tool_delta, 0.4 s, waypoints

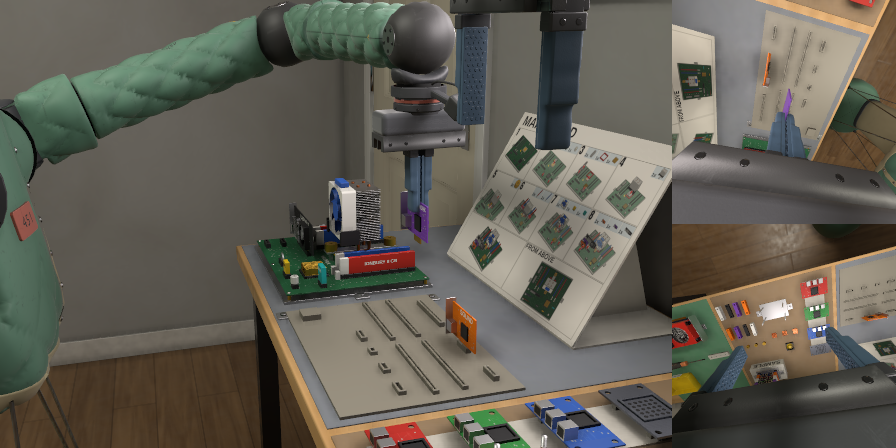R 122 72 513, 0 100 0, -26 0 97, 110. L 103 234 910, 1 100 0, -97 1 -26, 1. Base. Camera 435, -1 28 96, 100 2 0

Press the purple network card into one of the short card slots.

R500500500 L360558523499500500499 B500500500
